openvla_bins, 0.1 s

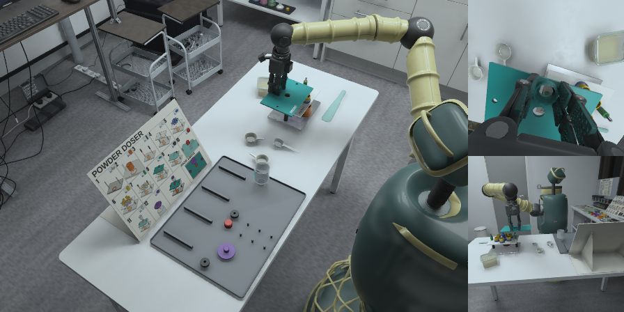R 173 -277 1581, 0 67 75, 53 -63 57, 37. Base. Camera 1185, -1 -67 -75

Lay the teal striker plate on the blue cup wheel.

131 128 133 128 128 128 62 128 128 128
